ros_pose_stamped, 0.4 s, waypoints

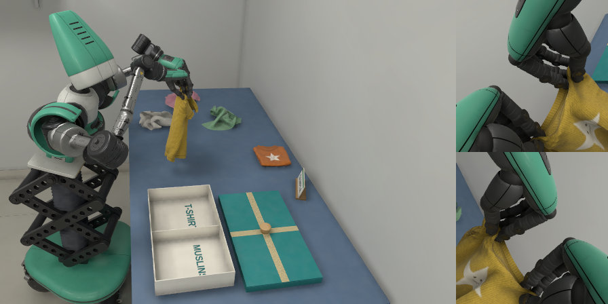R 492 -27 362, 41 9 -91, 62 70 35, 0, tips 15 37 124, 22 53 126, 4 52 127, -13 47 122, -28 49 110. L 474 65 360, 39 11 -91, -88 33 -34, 0, tips 15 -40 123, 23 -51 126, 3 -49 126, -13 -47 121, -27 -49 109. Base. Camera 652 -1448 990, 1 85 -52, 100 3 7
right_pose: {position: {x: 0.4923, y: -0.0267, z: 0.3615}, orientation: {x: 0.368, y: 0.905, z: 0.121, w: 0.176}}
right_gripper: {position: 0.0000}
right_thumb: {thumb_x: 0.0154, thumb_y: 0.0374, thumb_z: 0.1241}
right_index: {index_x: 0.0220, index_y: 0.0527, index_z: 0.1262}
right_middle: {middle_x: 0.0040, middle_y: 0.0517, middle_z: 0.1270}
right_ring: {ring_x: -0.0126, ring_y: 0.0467, ring_z: 0.1217}
right_little: {little_x: -0.0277, little_y: 0.0489, little_z: 0.1096}
left_pose: {position: {x: 0.4736, y: 0.0655, z: 0.3605}, orientation: {x: -0.576, y: 0.791, z: -0.073, w: 0.193}}
left_gripper: {position: 0.0000}
left_thumb: {thumb_x: 0.0153, thumb_y: -0.0403, thumb_z: 0.1235}
left_index: {index_x: 0.0227, index_y: -0.0509, index_z: 0.1259}
left_middle: {middle_x: 0.0027, middle_y: -0.0490, middle_z: 0.1262}
left_ring: {ring_x: -0.0129, ring_y: -0.0474, ring_z: 0.1212}
left_little: {little_x: -0.0273, little_y: -0.0491, little_z: 0.1087}
base: {forward: 0.0000, left: 0.0000, turn_left: 0.000}

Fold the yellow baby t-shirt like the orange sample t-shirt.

right_pose: {position: {x: 0.4998, y: -0.0255, z: 0.3721}, orientation: {x: 0.358, y: 0.886, z: 0.159, w: 0.250}}
right_thumb: {thumb_x: 0.0211, thumb_y: 0.0776, thumb_z: 0.1009}
right_index: {index_x: 0.0183, index_y: 0.0280, index_z: 0.1138}
right_middle: {middle_x: 0.0049, middle_y: 0.0365, middle_z: 0.1182}
right_ring: {ring_x: -0.0126, ring_y: 0.0472, ring_z: 0.1216}
left_pose: {position: {x: 0.4813, y: 0.0685, z: 0.3713}, orientation: {x: -0.561, y: 0.776, z: -0.091, w: 0.275}}
left_thumb: {thumb_x: 0.0213, thumb_y: -0.0784, thumb_z: 0.1009}
left_index: {index_x: 0.0173, index_y: -0.0245, index_z: 0.1120}
left_middle: {middle_x: 0.0054, middle_y: -0.0365, middle_z: 0.1186}
left_ring: {ring_x: -0.0128, ring_y: -0.0481, ring_z: 0.1216}
left_little: {little_x: -0.0271, little_y: -0.0495, little_z: 0.1087}
base: {forward: -0.0001, left: 0.0000, turn_left: 0.000}
